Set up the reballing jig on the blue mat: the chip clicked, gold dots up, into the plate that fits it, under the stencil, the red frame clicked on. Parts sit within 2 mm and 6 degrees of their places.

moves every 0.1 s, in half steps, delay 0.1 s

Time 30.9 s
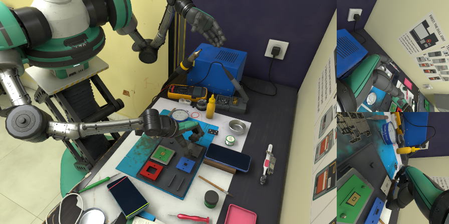C542 R524662382555579473544500590031t515515607i516578607m507543574r490540566l479539560e406617362 L534588446503525403408464488096t515512623i521394624m504394625r487393622l472396602e475640518

R500518502
R500524502
R500522500
R500512500
hold
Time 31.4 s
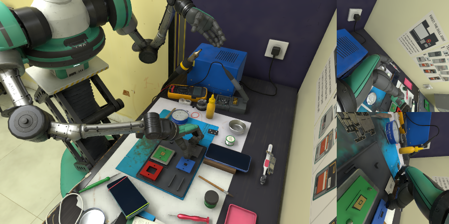C542 R524666382555579473544500590031t515515607i516578607m507543574r490540566l479539560e406618364 L534588446503525403408464488096t515512623i521394624m504394625r487393622l472396602e475640518

hold
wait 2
Rt501505499i501495500
Rt502511499i501489500
Rt502511499i502488500
Rt500502499i500499499
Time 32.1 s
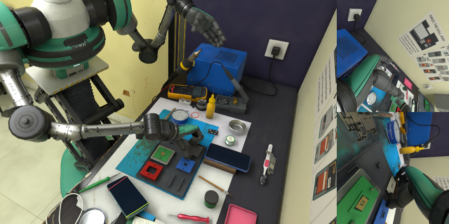C542 R524666382555579473544499590027t516518607i516576609m507543574r490540566l479539560e406618364 L534588446503525403408464488096t515512623i521394624m504394625r487393622l472396602e475640518

Rt500503498i501496497m500500498r500501498l500500498
Rt500504498m500500497r500500497
R500496500t500505499i501494498m500500497l501500497
R498488500m500500497r500500497
R491478498m500500497r500500497l501501497e492488483
